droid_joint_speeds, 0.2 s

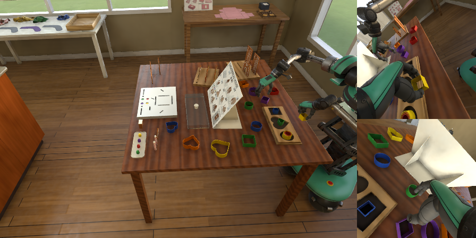R joints 78 79 -58 114 66 -69 40, 546 -336 108, 0 1 -100, 100 -6 0, 64, tips 15 7 124, 24 86 125, 6 86 125, -10 40 66, -21 39 59. L joints 86 28 -67 106 92 -73 -21, 433 -59 109, 0 0 -100, 7 100 0, 34, tips 15 -23 124, 24 -71 125, 7 -72 125, -11 -43 56, -22 -41 51. Torso joints 166. Base. Camera 1445 693 1033, -19 -71 -68, -96 28 -3

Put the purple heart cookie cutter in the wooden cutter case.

[0.00, 0.01, 0.00, 0.01, 0.00, 0.00, 0.01, 0.34, 0.000, 0.000, 0.000, 0.000, 0.000, 0.000, 0.000, 0.000, 0.000, 0.000, 0.000, 0.000, 0.000, 0.000, 0.000, 0.00, 0.01, 0.00, 0.01, 0.00, 0.00, 0.00, 0.80, 0.000, 0.000, 0.000, 0.000, 0.000, 0.000, 0.000, 0.000, 0.000, 0.000, 0.000, 0.000, 0.000, 0.000, 0.000, 0.000, 0.147, -0.096, -0.39]
